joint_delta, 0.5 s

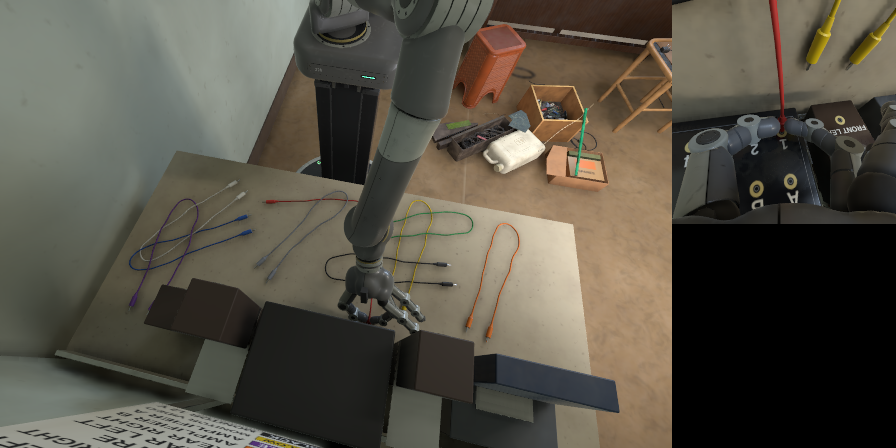R joints -35 62 -18 104 -17 -26 -25, 683 214 48, 55 18 -82, -2 98 21, 4, tips 0 -17 158, 30 123 158, 0 10 161, -30 126 155. Torso joints 898. Base. Camera 817 158 863, -42 -10 -90, -22 98 0

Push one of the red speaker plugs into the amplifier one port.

R506501503491491507501496t500507496i500499501m500487492r500500500 B500500500
